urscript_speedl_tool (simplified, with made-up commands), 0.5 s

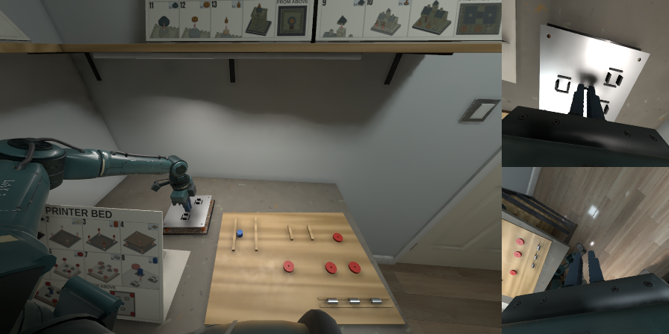R 526 309 0, 1 100 0, 65 -1 -76, 12. L -257 533 464, -1 100 0, -1 0 100, 7. Base. Camera 590, 0 58 82, 100 0 0

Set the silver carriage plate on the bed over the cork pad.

right: speedl(in_tool([0.000, 0.000, 0.000, 0.00, 0.00, 0.00]), a=5)
right: rq_move(227)
left: speedl(in_tool([-0.002, 0.000, 0.016, 0.00, 0.00, 0.00]), a=5)
left: rq_move(255)
set_base([0.000, 0.000, 0.000])
